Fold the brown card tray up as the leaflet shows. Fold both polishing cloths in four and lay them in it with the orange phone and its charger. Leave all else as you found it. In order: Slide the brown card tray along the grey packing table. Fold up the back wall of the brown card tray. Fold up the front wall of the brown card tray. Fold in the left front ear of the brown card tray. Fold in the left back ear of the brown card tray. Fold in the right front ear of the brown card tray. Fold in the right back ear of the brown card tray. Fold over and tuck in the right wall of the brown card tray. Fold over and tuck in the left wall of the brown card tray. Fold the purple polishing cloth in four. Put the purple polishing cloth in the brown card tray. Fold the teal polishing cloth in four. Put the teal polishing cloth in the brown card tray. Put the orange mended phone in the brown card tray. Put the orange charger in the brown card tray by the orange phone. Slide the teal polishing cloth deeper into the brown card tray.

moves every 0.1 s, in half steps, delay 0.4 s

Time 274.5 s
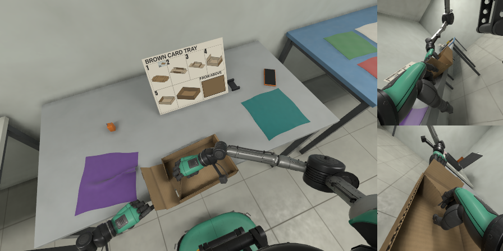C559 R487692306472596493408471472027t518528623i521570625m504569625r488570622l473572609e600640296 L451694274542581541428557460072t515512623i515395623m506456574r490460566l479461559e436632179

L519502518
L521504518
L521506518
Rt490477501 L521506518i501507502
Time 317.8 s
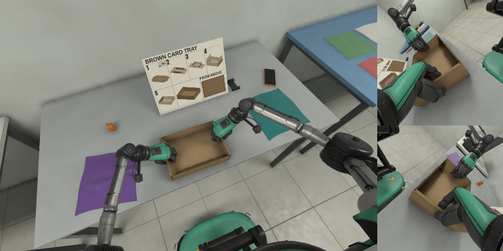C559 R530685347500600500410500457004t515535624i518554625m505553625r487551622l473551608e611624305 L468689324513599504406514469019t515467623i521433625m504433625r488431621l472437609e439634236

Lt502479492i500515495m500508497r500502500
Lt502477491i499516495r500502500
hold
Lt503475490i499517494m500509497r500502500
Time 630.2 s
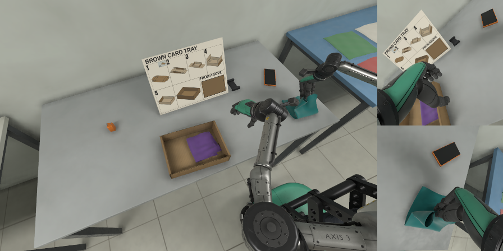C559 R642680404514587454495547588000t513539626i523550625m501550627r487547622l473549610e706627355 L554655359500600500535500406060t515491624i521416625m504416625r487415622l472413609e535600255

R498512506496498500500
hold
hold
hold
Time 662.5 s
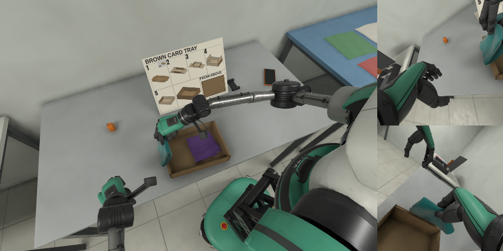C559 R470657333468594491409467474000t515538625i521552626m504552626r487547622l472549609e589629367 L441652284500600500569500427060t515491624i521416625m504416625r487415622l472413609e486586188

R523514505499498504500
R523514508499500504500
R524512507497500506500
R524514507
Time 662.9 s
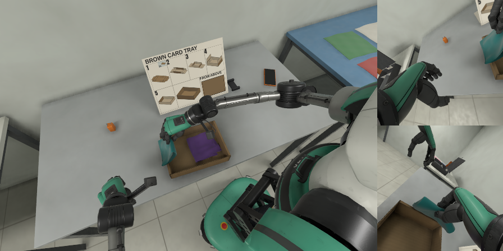C559 R476660335465593490411463474000t515538625i521552626m504552626r487547622l472549609e595631369 L441652284500600500569500427060t515491624i521416625m504416625r487415622l472413609e486586188

R521516507499500504500
R517520505499500504500
R517520505
R518520504499500504500
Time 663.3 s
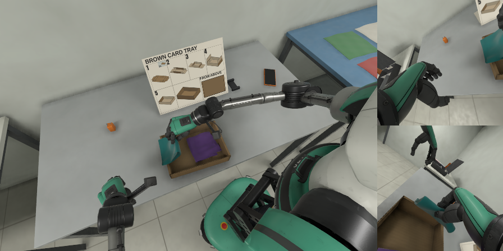C559 R480662336462592489412460474000t515538625i521552626m504552626r487547622l472549609e601633370 L441652284500600500569500427060t515491624i521416625m504416625r487415622l472413609e486586188

R517520505
R517522505499500504500
R516522504
R517520505500500503500
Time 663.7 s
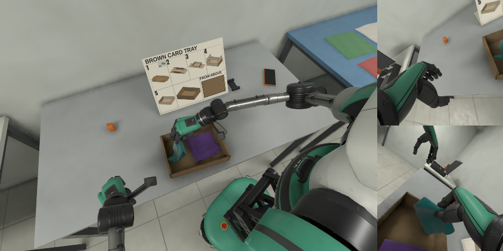C559 R483666337460591488413458474000t515538625i521552626m504552626r487547622l472549609e606635370 L441652284500600500569500427060t515491624i521416625m504416625r487415622l472413609e486586188

R511512503
hold
hold
hold
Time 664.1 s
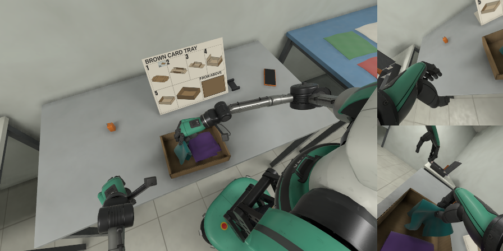C559 R487670338457589487414455475000t515538625i521552626m504552626r487547622l472549609e610636370 L441652284500600500569500427060t515491624i521416625m504416625r487415622l472413609e486586188

hold
hold
hold
hold
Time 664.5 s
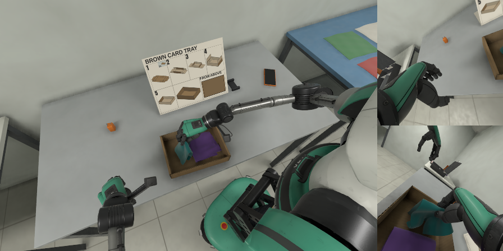C559 R488671338457589488414455475000t515538625i521552626m504552626r487547622l472549609e611636370 L441652284500600500569500427060t515491624i521416625m504416625r487415622l472413609e486586188

R506500503
R513502504
R518504507
R518504504
R518504504
R517506505
R517504505
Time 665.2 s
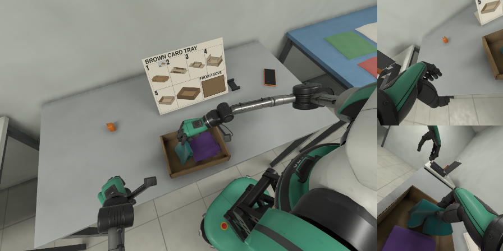C559 R489672339457589488414455475000t515538625i521552626m504552626r487547622l472549609e613636370 L441652284500600500569500427060t515491624i521416625m504416625r487415622l472413609e486586188

R520504505
R520506505
R520508505
R520508505
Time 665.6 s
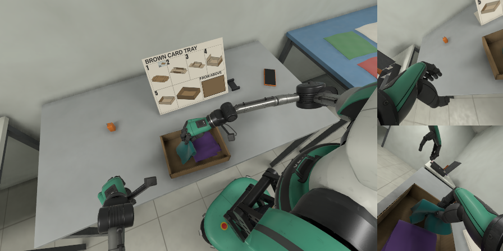C559 R493673340456589488414455475000t515538625i521552626m504552626r487547622l472549609e617635371 L441652284500600500569500427060t515491624i521416625m504416625r487415622l472413609e486586188

R520508505
R520508508
R520508505
R520508505
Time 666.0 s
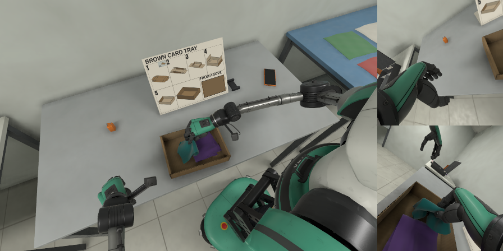C559 R497674341456589488414455475000t515538625i521552626m504552626r487547622l472549609e621634371 L441652284500600500569500427060t515491624i521416625m504416625r487415622l472413609e486586188

R520508505
R518508507
R517510505
R517510505
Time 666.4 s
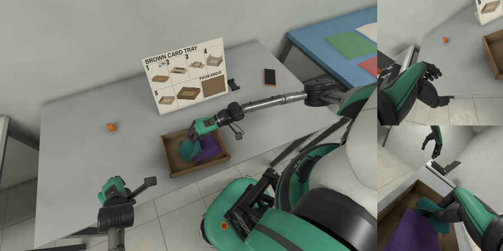C559 R501676342457589488414455475000t515538625i521552626m504552626r487547622l472549609e625633372 L441652284500600500569500427060t515491624i521416625m504416625r487415622l472413609e486586188

R517510505
R517510505
R517510503
R517510503
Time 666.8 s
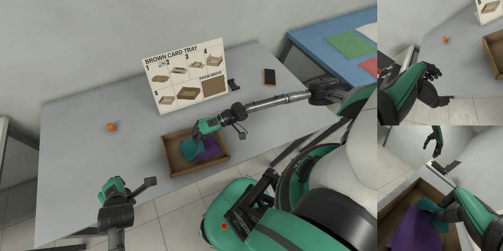C559 R505678343456589488414455475000t515538625i521552626m504552626r487547622l472549609e628632373 L441652284500600500569500427060t515491624i521416625m504416625r487415622l472413609e486586188

R517510505
R517510505
R518512507
R518514504500500497500
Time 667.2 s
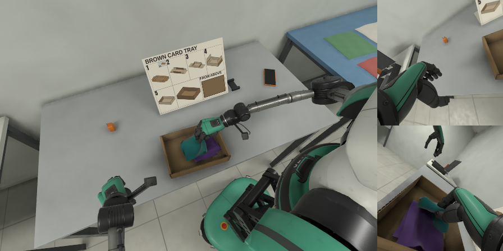C559 R509680344457589488414455475000t515538625i521552626m504552626r487547622l472549609e631631373 L441652284500600500569500427060t515491624i521416625m504416625r487415622l472413609e486586188

R517512505
hold
hold
R500500500
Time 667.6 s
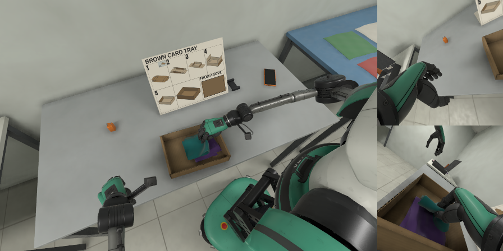C559 R512683345457589488414455475000t515538625i521552626m504552626r487547622l472549609e633630373 L441652284500600500569500427060t515491624i521416625m504416625r487415622l472413609e486586188

hold
hold
hold
R501500499501500496500
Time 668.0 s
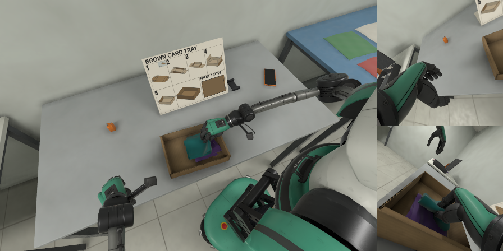C559 R513684346458590488414456475000t515538625i521552626m504552626r487547622l472549609e634629374 L441652284500600500569500427060t515491624i521416625m504416625r487415622l472413609e486586188

R501502496503500491500
R503504491503500489500
R503506491504500487500
R503506491504500484500
R500504492505500486500
R500504494504500487500
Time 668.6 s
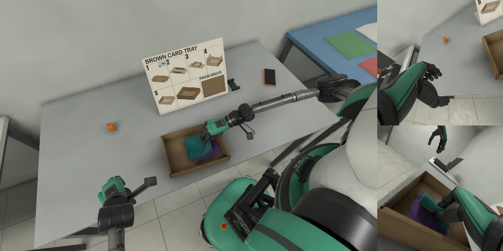C559 R514684345461591489412459474000t515538625i521552626m504552626r487547622l472549609e633630373 L441652284500600500569500427060t515491624i521416625m504416625r487415622l472413609e486586188

R501504496503500491500
R501502499503500494500
R501500499
hold
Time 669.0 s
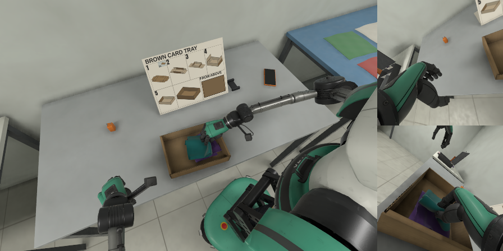C559 R514685344470595492409469473000t515538625i521552626m504552626r487547622l472549609e631632372 L441652284500600500569500427060t515491624i521416625m504416625r487415622l472413609e486586188

hold
hold
hold
R499500499
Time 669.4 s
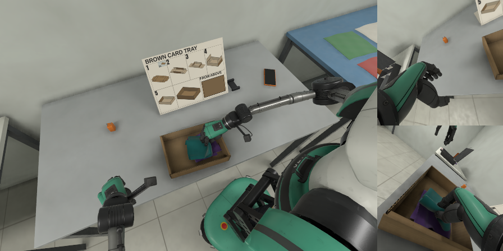C559 R515686343474596493408473473000t515538625i521552626m504552626r487547622l472549609e630632372 L441652284500600500569500427060t515491624i521416625m504416625r487415622l472413609e486586188

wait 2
R501500499
hold
R500500500499500499500t502525490i499484494
R501500501500500497500t502517493i499492497m500499498r500506501l499505501
R504498501501500493500t500500497i499506499m500509499r500511501l498514501
